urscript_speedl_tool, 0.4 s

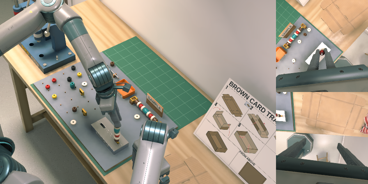R 97 1208 715, 0 100 0, 55 0 -84, 128. L -8 1306 1041, 26 97 -1, -4 0 -100, 20. Base. Camera 1480, 4 74 68, 100 -5 0

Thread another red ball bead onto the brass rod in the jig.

speedl(in_tool([0.000, 0.000, 0.000, 0.00, 0.00, 0.00]), a=5) # right
rq_move(0) # right
speedl(in_tool([-0.002, 0.002, 0.004, 0.00, 0.00, 0.00]), a=5) # left
rq_move(254) # left
set_base([0.000, 0.000, 0.000])
